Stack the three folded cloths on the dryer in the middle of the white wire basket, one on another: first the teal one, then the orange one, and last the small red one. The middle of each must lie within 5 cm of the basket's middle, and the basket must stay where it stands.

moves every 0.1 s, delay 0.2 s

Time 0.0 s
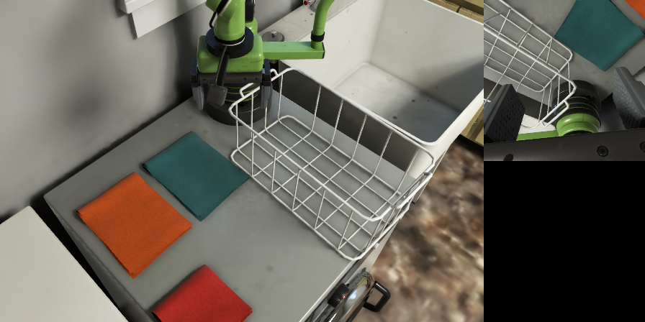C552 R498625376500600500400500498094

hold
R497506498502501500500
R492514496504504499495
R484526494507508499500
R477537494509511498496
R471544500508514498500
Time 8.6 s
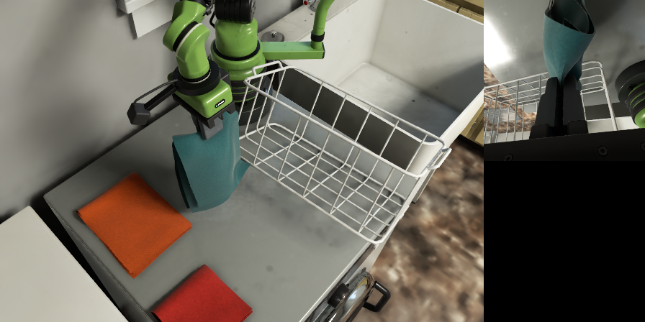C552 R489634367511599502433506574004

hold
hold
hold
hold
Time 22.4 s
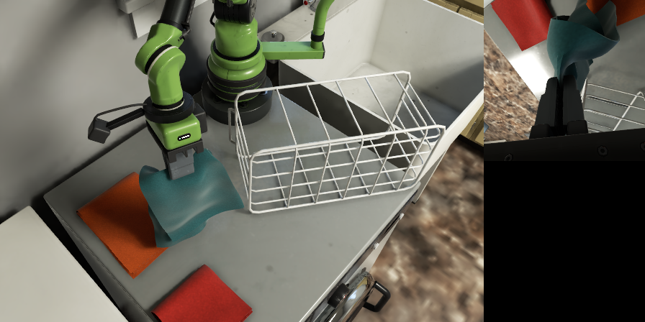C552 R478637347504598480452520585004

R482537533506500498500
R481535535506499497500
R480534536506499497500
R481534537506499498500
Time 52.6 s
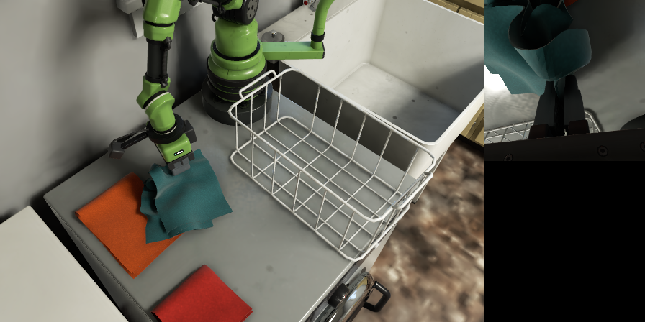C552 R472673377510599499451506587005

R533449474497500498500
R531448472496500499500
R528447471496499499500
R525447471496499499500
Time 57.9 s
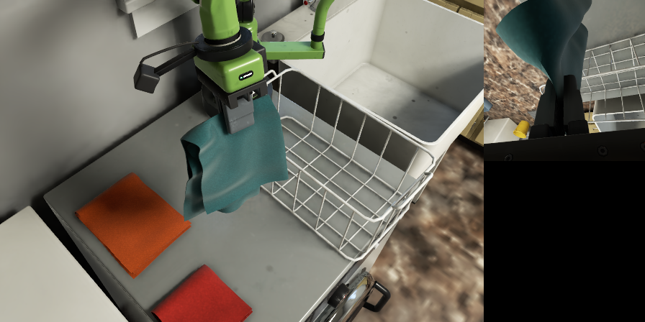C552 R502606346514597480451524584004

R539459505492498498500
R549466513494496498500
R557475521497494499500
R559483527500493500500
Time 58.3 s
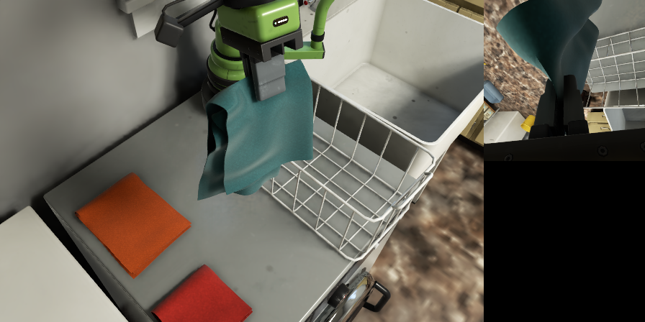C552 R513590345517594471450534580004

R560490532502493501500
R559495534504492502500
R559500535505492503500
R558507533505491503500
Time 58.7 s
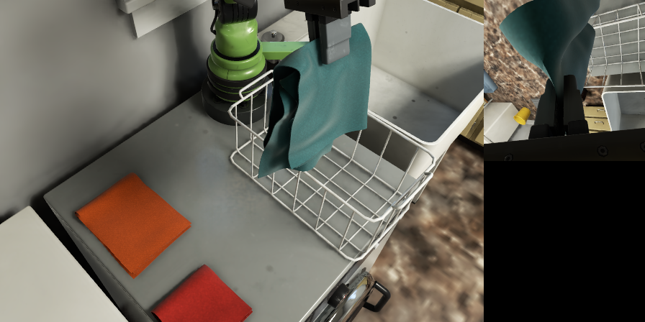C552 R533585355518594472444534576004

R554521525506492504500
R548536515508493505500
R537550503509495507500
R526559494509496508500
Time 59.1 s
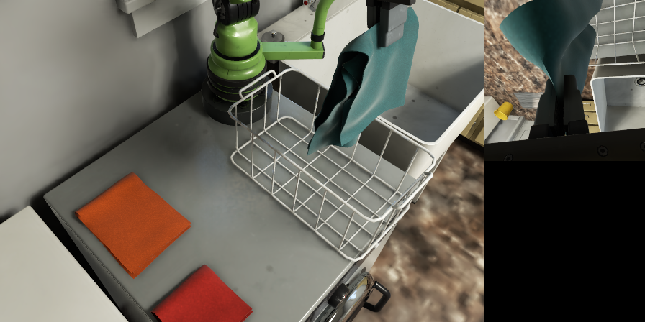C552 R552588365516596479435526572004

R517564489509498508500
R512566488509499508500
R510566490509499507500
R507565492508499507500
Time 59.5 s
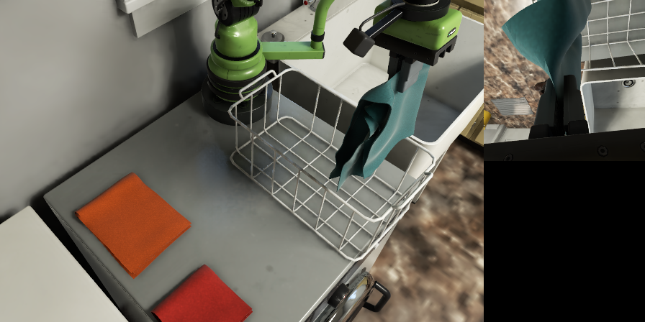C552 R561608364508599490431512571004

R502562498506500504500
R496559504504500502500
R488553512504500499500
R481548520504500497500
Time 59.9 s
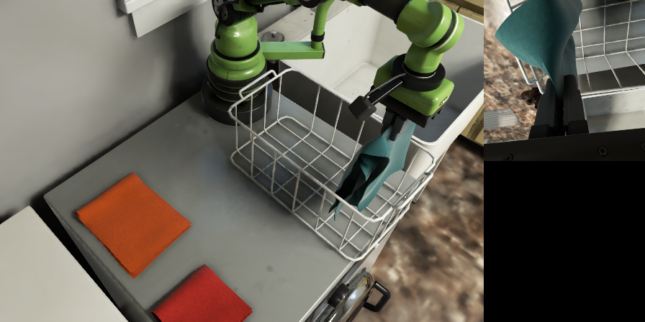C552 R563630362500600499430501571004

R476543526505500495500
R473540529506500493500
R471539530507500493500
R470539530507500493500
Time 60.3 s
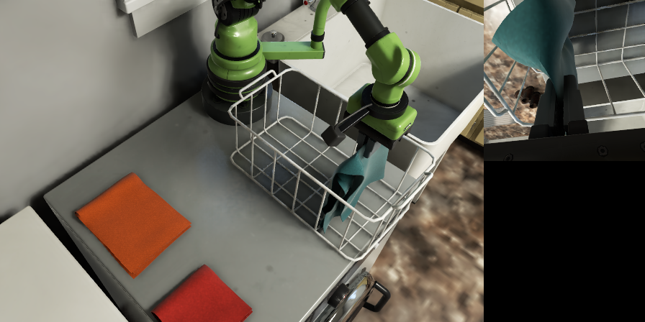C552 R557647368504600504430500571004

R470539530507500494500
R471539531507500494500
R471538531507500494500
R472537530506500494500
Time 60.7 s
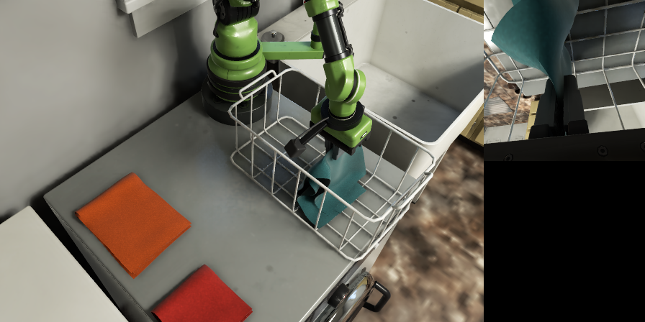C552 R547660378513598512430500571004

R473536528505500495500
R475534526
R477532523502500499500
R480530520
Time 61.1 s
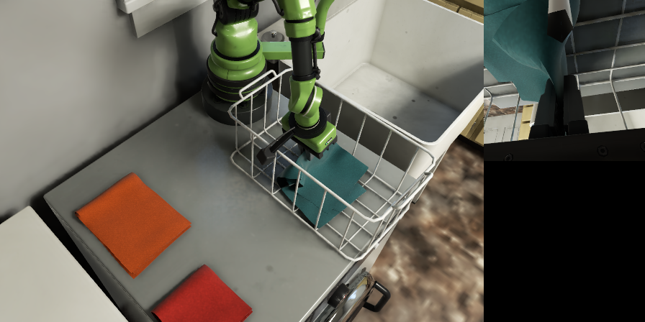C552 R537673388520596519430500571004

R484528517
R488524513500500501540
R493515508500500501540
R496507503500500501536
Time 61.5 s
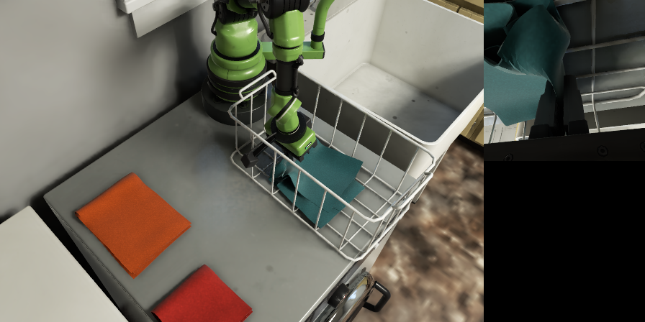C552 R531683394521596520430500571004

R499502501
hold
hold
hold
hold
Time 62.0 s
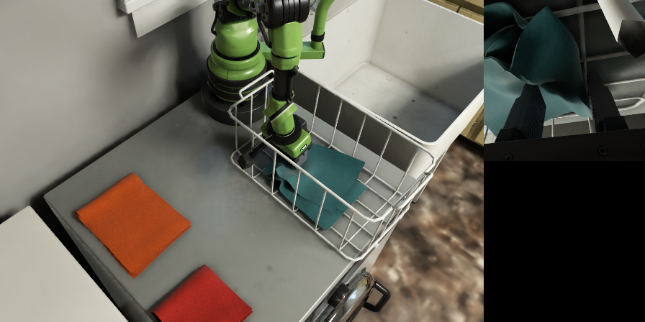C552 R529686396520596520430499571046

R500488500500500499505
R501475500500500499515
R501457499
R500446499501500500506
R495438496501499500500
